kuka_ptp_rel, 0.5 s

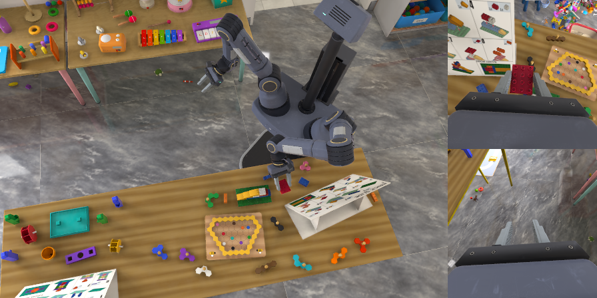R joints 52 21 -41 137 111 57 14, 216 -505 945, 66 -30 -68, -42 -91 0, 42. L joints -4 46 33 122 98 -84 154, 402 159 986, 31 57 -76, 87 -49 0, 47. Torso joints 587. Base. Camera 1012 249 2579, -33 -24 -91, -64 77 2

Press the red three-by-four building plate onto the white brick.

R: PTP_REL {A1 0.05, A2 0.02, A3 -0.01, A4 0.01, A5 -0.03, A6 0.07, A7 -0.03}
L: PTP_REL {A1 -8.04, A2 19.49, A3 -6.31, A4 -9.44, A5 -11.90, A6 2.71, A7 4.14}
L: GRIP(36.8)
